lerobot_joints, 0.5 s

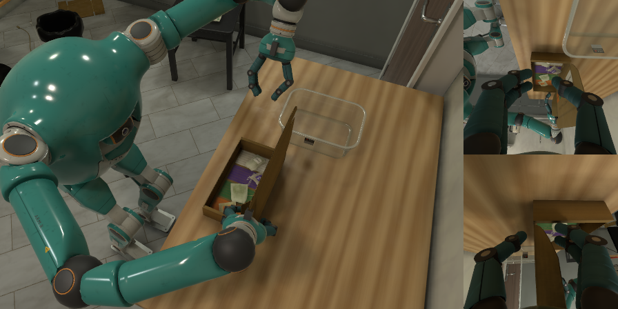R joints 105 53 -46 73 -68 89 35, 595 -72 66, -13 62 -78, -98 -18 2, 44, tips 0 -31 145, 12 30 147, -12 30 146. L joints 118 89 -57 100 -53 91 51, 486 222 171, 2 -47 -88, 100 6 -1, 30, tips 0 26 145, 12 -21 147, -12 -21 147. Torso joints 334. Base. Camera 717 -402 818, -27 51 -82, 88 47 1
{"right_j1.pos": 104.6, "right_j2.pos": 53.2, "right_j3.pos": -45.9, "right_j4.pos": 72.6, "right_j5.pos": -67.7, "right_j6.pos": 89.0, "right_j7.pos": 35.3, "right_grip.pos": 35, "right_thumb_x.pos": 0.0, "right_thumb_y.pos": -31.4, "right_thumb_z.pos": 145.3, "right_index_x.pos": 11.5, "right_index_y.pos": 29.9, "right_index_z.pos": 146.5, "right_middle_x.pos": -11.5, "right_middle_y.pos": 29.9, "right_middle_z.pos": 146.5, "left_j1.pos": 118.2, "left_j2.pos": 89.4, "left_j3.pos": -57.0, "left_j4.pos": 99.8, "left_j5.pos": -52.8, "left_j6.pos": 90.5, "left_j7.pos": 51.0, "left_grip.pos": 24, "left_thumb_x.pos": 0.0, "left_thumb_y.pos": 26.2, "left_thumb_z.pos": 145.5, "left_index_x.pos": 11.5, "left_index_y.pos": -21.0, "left_index_z.pos": 146.7, "left_middle_x.pos": -11.5, "left_middle_y.pos": -20.9, "left_middle_z.pos": 146.6, "t1.pos": 334.5, "forward.pos": 0.0, "left.pos": 0.0, "turn_left.pos": 0.0}

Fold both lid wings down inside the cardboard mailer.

{"right_j1.pos": 104.0, "right_j2.pos": 53.3, "right_j3.pos": -46.0, "right_j4.pos": 73.1, "right_j5.pos": -68.0, "right_j6.pos": 88.6, "right_j7.pos": 35.1, "right_grip.pos": 38, "right_thumb_x.pos": 0.0, "right_thumb_y.pos": -31.5, "right_thumb_z.pos": 145.2, "right_index_x.pos": 11.5, "right_index_y.pos": 37.7, "right_index_z.pos": 148.5, "right_middle_x.pos": -11.5, "right_middle_y.pos": 30.0, "right_middle_z.pos": 146.4, "left_j1.pos": 117.6, "left_j2.pos": 85.5, "left_j3.pos": -56.0, "left_j4.pos": 85.8, "left_j5.pos": -51.7, "left_j6.pos": 92.9, "left_j7.pos": 42.4, "left_grip.pos": 19, "left_thumb_x.pos": 0.0, "left_thumb_y.pos": 23.2, "left_thumb_z.pos": 145.1, "left_index_x.pos": 11.5, "left_index_y.pos": -17.6, "left_index_z.pos": 146.3, "left_middle_x.pos": -11.5, "left_middle_y.pos": -17.6, "left_middle_z.pos": 146.2, "t1.pos": 334.3, "forward.pos": -0.1, "left.pos": -0.2, "turn_left.pos": 0.0}
